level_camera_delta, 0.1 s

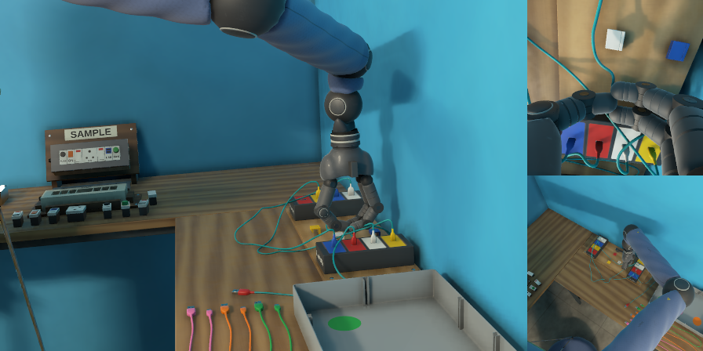R 150 483 1418, 1 100 -5, 98 0 22, 0, tips 0 -9 160, 15 4 161, -15 4 160. Base. Camera 537, -2 24 97, 100 6 0

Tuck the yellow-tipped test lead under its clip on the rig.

R504497500499500498500t500504497i500496497m500497498 B500500500
